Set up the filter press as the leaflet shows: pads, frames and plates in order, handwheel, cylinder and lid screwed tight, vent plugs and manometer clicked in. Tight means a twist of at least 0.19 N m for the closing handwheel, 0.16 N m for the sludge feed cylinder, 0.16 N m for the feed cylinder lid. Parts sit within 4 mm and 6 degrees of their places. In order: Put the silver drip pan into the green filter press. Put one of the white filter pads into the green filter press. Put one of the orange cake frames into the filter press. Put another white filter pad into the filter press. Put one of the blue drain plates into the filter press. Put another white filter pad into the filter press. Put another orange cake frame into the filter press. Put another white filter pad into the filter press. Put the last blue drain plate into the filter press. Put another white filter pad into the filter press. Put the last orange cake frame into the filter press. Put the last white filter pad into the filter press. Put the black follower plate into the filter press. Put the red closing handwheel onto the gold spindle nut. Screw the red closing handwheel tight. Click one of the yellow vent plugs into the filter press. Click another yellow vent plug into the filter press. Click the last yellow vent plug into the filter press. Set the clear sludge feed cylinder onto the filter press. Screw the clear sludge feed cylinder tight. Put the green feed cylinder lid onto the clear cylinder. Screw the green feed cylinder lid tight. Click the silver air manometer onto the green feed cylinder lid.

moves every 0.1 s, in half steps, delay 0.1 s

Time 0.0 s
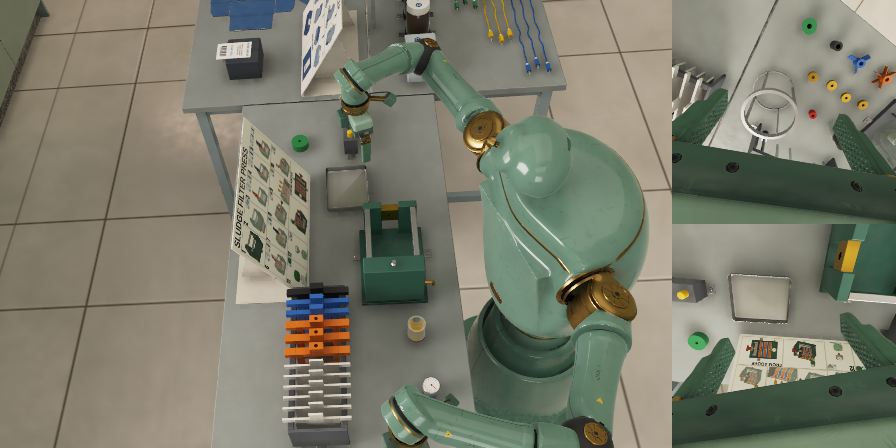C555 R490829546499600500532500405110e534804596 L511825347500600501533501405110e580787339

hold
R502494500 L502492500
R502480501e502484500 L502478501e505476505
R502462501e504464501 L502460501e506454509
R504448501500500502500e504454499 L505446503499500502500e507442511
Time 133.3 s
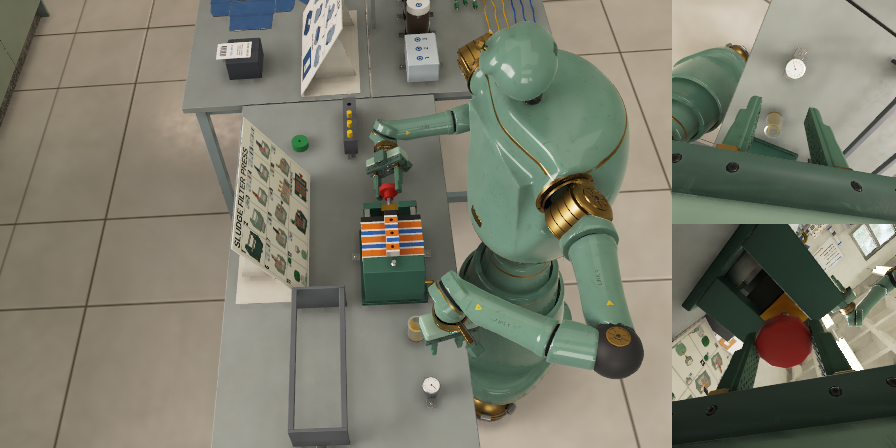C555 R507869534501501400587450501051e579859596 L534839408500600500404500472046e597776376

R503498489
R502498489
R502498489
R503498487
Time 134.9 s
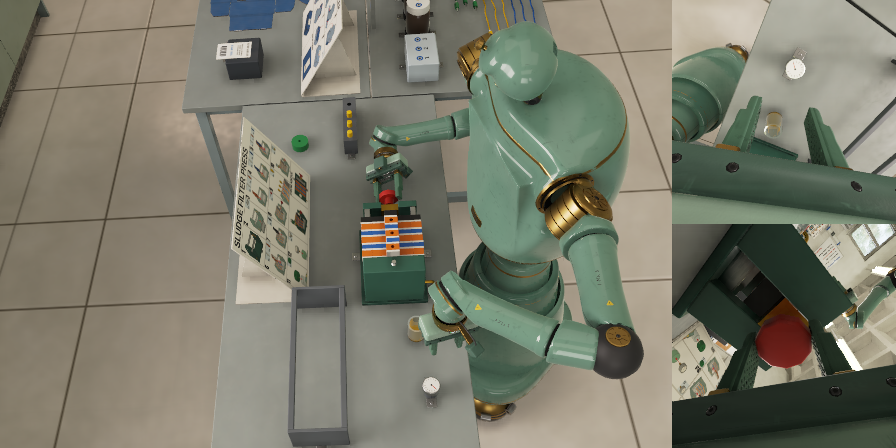C555 R507869530502501400580440501051e578859596 L534839408500600500404500472046e597776376

R500498500499502385500e484480553
R498498500501502385500
R498498500501502385500
R498500500501502386500
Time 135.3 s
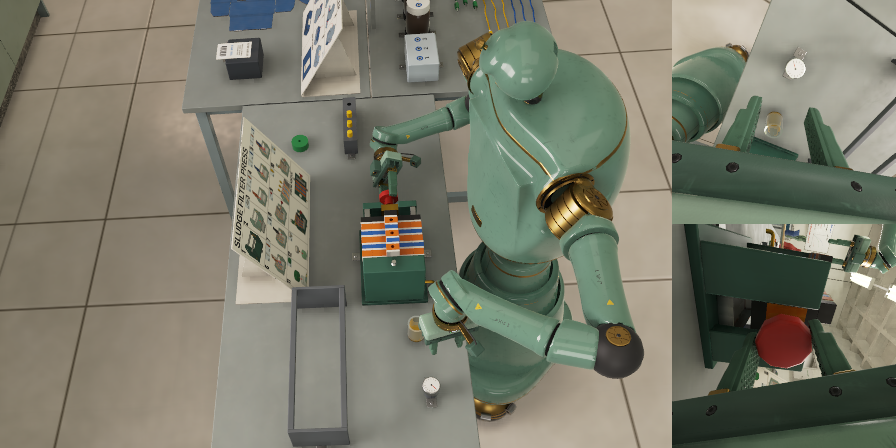C555 R507869529502500400507400500051e574854607 L534839408500600500404500472046e597776376

R498500500501502386500e474474545
R498500500501502386500
R498500500501502386500
R498500500501502386500
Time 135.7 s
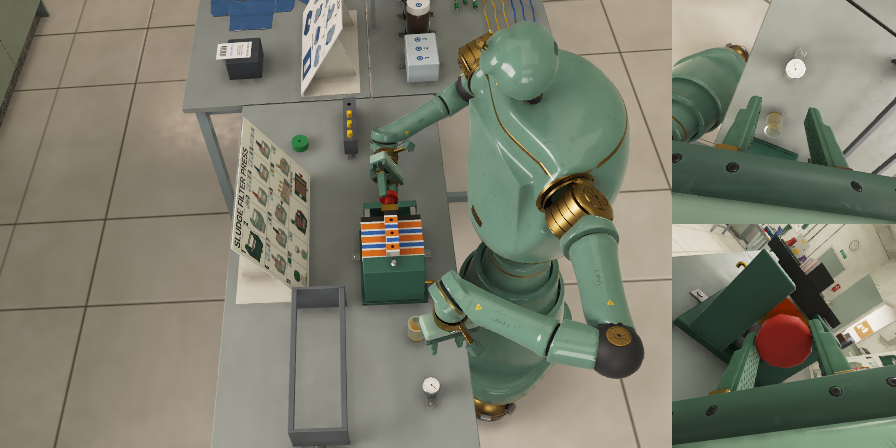C555 R507869529503500400430429498051e567848617 L534839408500600500404500472046e597776376

R496500501501504385500e481482525
R496500501503504384500e496494509
R496500501503504386500e502498501
R496500501503506386500e506500499
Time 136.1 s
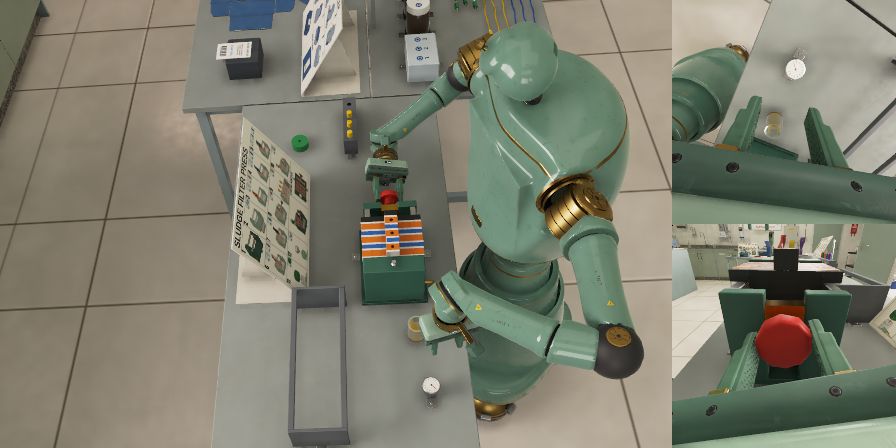C555 R507869529503500400400496497051e564845621 L534839408500600500404500472046e598776376

R498500500503506386500e510502498
R498500500503506386500e503496505
R498500500503506386500
R498500500505506400512
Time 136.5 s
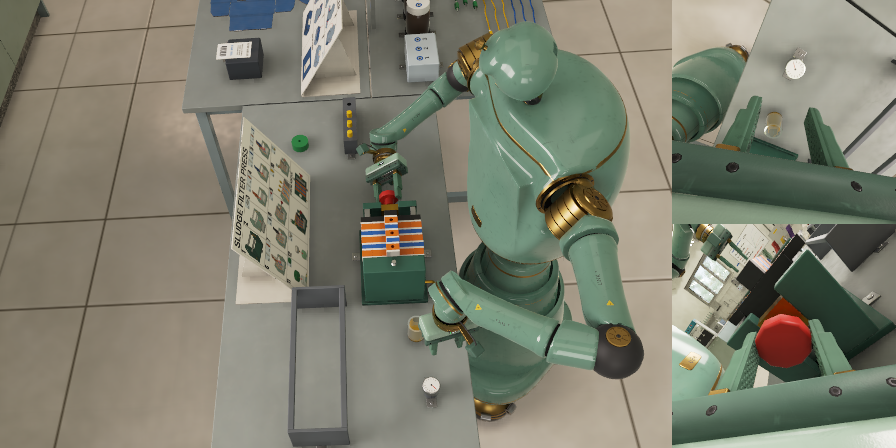C555 R507869529503498400431573497051e563844622 L534839408500600500404500472046e597776376

R499500502505504478500
R499502502503502563500
R502502500500500603500e539532466
R502500500500498609500
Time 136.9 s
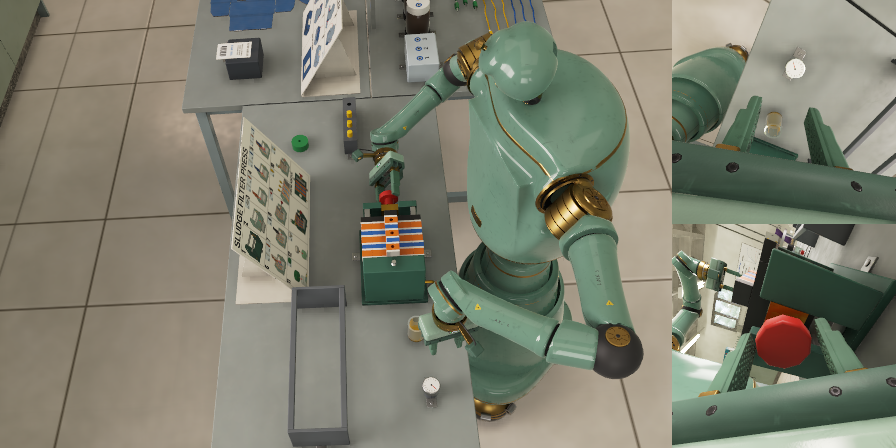C555 R507869529501499400423564499063e565846620 L534839408500600500404500472046e597776376

R502500500500498609500
R500500500498498610500e534534453
R500500498498498610500
R501500498500498609500
